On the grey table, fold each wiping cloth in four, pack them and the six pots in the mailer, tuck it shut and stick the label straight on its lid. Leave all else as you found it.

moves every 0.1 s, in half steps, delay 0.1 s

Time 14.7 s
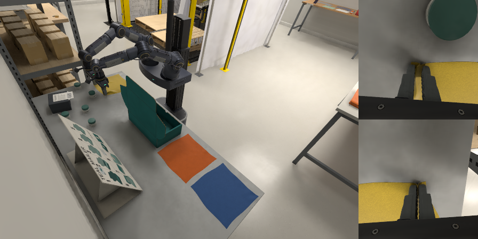C543 R357717562507600506433500574002e397633618 L383717534506600506432499574010e452636553

L502502500498500500500
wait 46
R499502504
L505502497
L504500499
R499502504 L502500498
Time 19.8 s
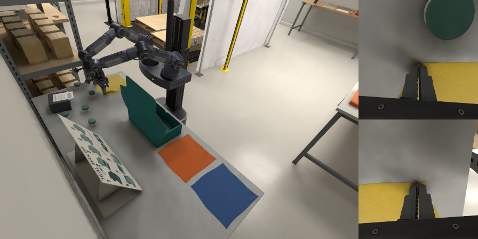C543 R357717561507600506433501574002e397633618 L383717534506600506432499574002e451636553

hold
hold
R501502504
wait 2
R503490507497500506500 L506488503495500503500e511490496
R507476509494500509500 L509474506493500507500
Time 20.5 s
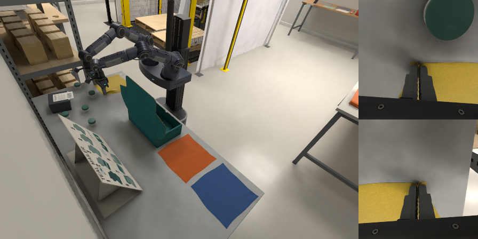C543 R357717561507600505433500574002e397633618 L383717534506600506432500574002e451636553

R510468512492500509500 L513466506490500509500
R512468514492500509500 L513466508490500509500
R512470514492500511500 L513468508490500509500
R512470514492500511500 L513470508490500509500
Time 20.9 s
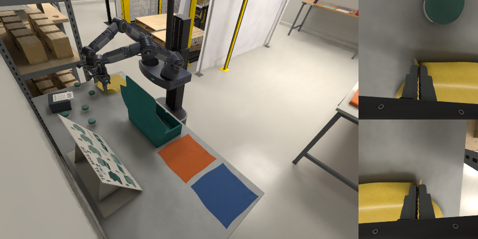C543 R359711563500600500433500574002e401624622 L385711536500600500432500574002e457628554

R513470516492500509500 L516470511490500511500
R513470516492500509500 L518470513490500511500
R515472517492500511500 L518472513490500509500
R515474517492500511500 L518474513490500509500
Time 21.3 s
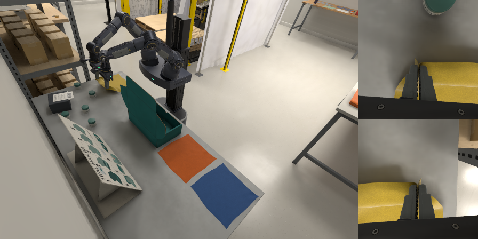C543 R362705566493600494433500574002e406615628 L388705539493600494432499574002e463620556

R517476519492500509500 L520476515490500509500
R517478519492500509500 L520476515490500509500
R517480519492500511500 L520478515490500511500
R519482519492500511500 L522480516490500511500
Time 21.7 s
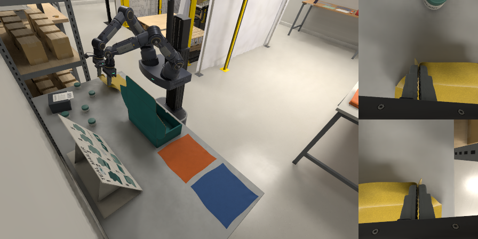C543 R366701569487598487433500574002e411608634 L391701542486598488433500574002e470613559

R521482522490500511500 L524482516490500509500
R519484521490500511500 L521484518490500509500
R521484522492500511500 L523484520490500511500
R523486522492500511500 L525484518490500511500
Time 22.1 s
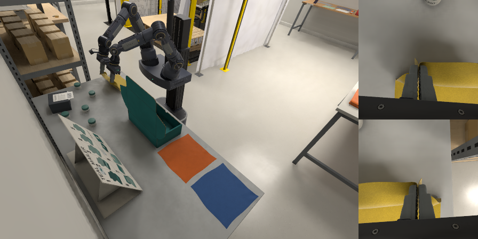C543 R370698573479596480432501574002e416601642 L395698546479596481433500574002e476606563

R523486522492500511500 L525486518490500511500
R523488522492500509500 L525486518490500509500
R514492514495500505500 L516492513493500505500
L507496505
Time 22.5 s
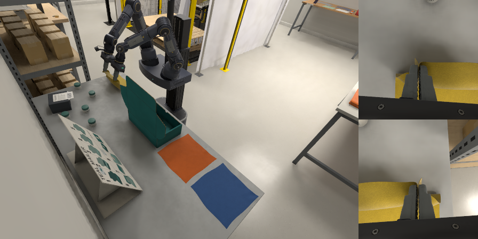C543 R375695577473593475432501573002e422597648 L400695550472593475433500574002e483601568

hold
R500500502 L502498498
hold
R501498504500502502500 L504498501
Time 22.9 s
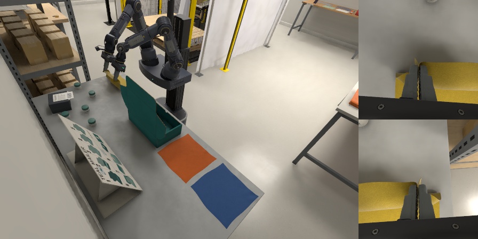C543 R375695577473593474432501574002e423596649 L400695550472593475433500574002e484601569

R509500510495502507500 L511498508493498507500
R517500517489500514500 L520500514487498514500
R523502522485500518500 L525500518485500516500
R521504522485500518500 L525502518483500515500
